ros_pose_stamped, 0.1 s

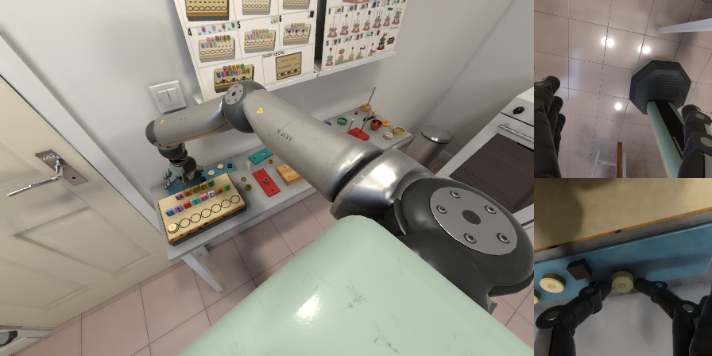R 724 -106 33, 29 -8 -95, 28 96 0, 23, tips 0 -22 145, 23 97 134, 0 19 146, -23 93 137. L 369 366 260, 0 0 -100, 0 -100 0, 126, tips 0 76 145, 23 -74 147, 0 -74 147, -23 -74 147. Base. Head -37 51. Camera 116 -44 660, 50 -39 -77, -61 -80 0
right_pose: {position: {x: 0.7236, y: -0.1056, z: 0.0335}, orientation: {x: 0.138, y: 0.978, z: -0.020, w: 0.152}}
right_gripper: {position: 0.0230}
right_thumb: {thumb_x: 0.0000, thumb_y: -0.0216, thumb_z: 0.1446}
right_index: {index_x: 0.0230, index_y: 0.0971, index_z: 0.1340}
right_middle: {middle_x: 0.0000, middle_y: 0.0191, middle_z: 0.1463}
right_ring: {ring_x: -0.0230, ring_y: 0.0927, ring_z: 0.1373}
left_pose: {position: {x: 0.3689, y: 0.3660, z: 0.2600}, orientation: {x: 1.000, y: 0.000, z: -0.001, w: 0.001}}
left_gripper: {position: 0.1261}
left_thumb: {thumb_x: 0.0000, thumb_y: 0.0757, thumb_z: 0.1449}
left_index: {index_x: 0.0230, index_y: -0.0741, index_z: 0.1465}
left_middle: {middle_x: 0.0000, middle_y: -0.0741, middle_z: 0.1465}
left_ring: {ring_x: -0.0230, ring_y: -0.0741, ring_z: 0.1465}
base: {forward: 0.0000, left: 0.0000, turn_left: 0.000}
head: {pan: -0.651, tilt: 0.883}

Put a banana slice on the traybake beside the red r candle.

right_pose: {position: {x: 0.7141, y: -0.1028, z: 0.0703}, orientation: {x: 0.124, y: 0.981, z: -0.019, w: 0.151}}
right_gripper: {position: 0.0080}
right_thumb: {thumb_x: 0.0000, thumb_y: -0.0197, thumb_z: 0.1441}
right_index: {index_x: 0.0230, index_y: 0.0963, index_z: 0.1347}
right_middle: {middle_x: 0.0000, middle_y: 0.0163, middle_z: 0.1456}
right_ring: {ring_x: -0.0230, ring_y: 0.0979, ring_z: 0.1326}
left_pose: {position: {x: 0.3685, y: 0.3659, z: 0.2603}, orientation: {x: 1.000, y: 0.000, z: 0.000, w: 0.000}}
base: {forward: -0.0001, left: 0.0000, turn_left: 0.000}
